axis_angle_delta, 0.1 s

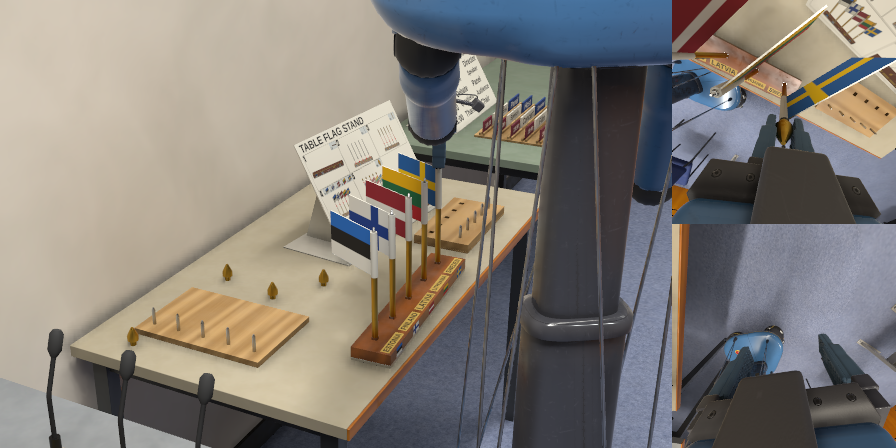R 518 -373 1033, 0 0 -100, 0 -100 0, 94. L 660 58 1059, -2 -2 -100, 96 -27 -2, 24. Base. Camera -1503 552 1865, 91 -11 -40, -12 -99 -1

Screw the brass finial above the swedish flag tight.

left position: 0.0 0.0 0.0; rotation: -0.02 -0.02 -1.00 27.5; gripper: 0.0
base: 0.0 0.0 0.0
